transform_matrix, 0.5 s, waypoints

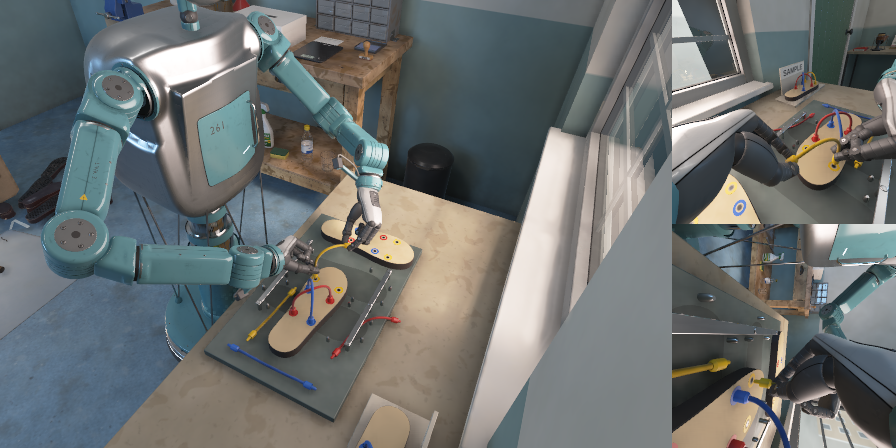R 464 -141 85, 60 44 -67, -50 86 12, 0, tips 16 38 126, 17 52 126, 6 44 66. L 514 -59 114, -29 -51 -81, -87 49 1, 2, tips 16 -34 124, 16 -58 126, 6 -44 68. Base. Camera 806 -745 817, -33 68 -65, 89 46 3
right matrix: -0.624 -0.503 0.598 0.464 -0.265 0.856 0.444 -0.141 -0.736 0.118 -0.667 0.085; gripper: 0.000; thumb: 0.016 0.038 0.126; index: 0.017 0.052 0.126; middle: 0.006 0.044 0.066
left matrix: -0.398 -0.870 -0.292 0.514 -0.708 0.493 -0.506 -0.059 0.584 0.005 -0.812 0.114; gripper: 0.002; thumb: 0.016 -0.034 0.124; index: 0.016 -0.058 0.126; middle: 0.006 -0.044 0.068
base: 0.000 0.000 0.000

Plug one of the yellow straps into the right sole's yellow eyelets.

right matrix: -0.623 -0.504 0.599 0.463 -0.262 0.855 0.447 -0.140 -0.737 0.121 -0.665 0.080; thumb: 0.015 0.048 0.123; index: 0.018 0.045 0.123
left matrix: -0.398 -0.870 -0.292 0.514 -0.708 0.493 -0.506 -0.060 0.584 0.005 -0.812 0.114; gripper: 0.000; thumb: 0.016 -0.038 0.123; index: 0.017 -0.053 0.125
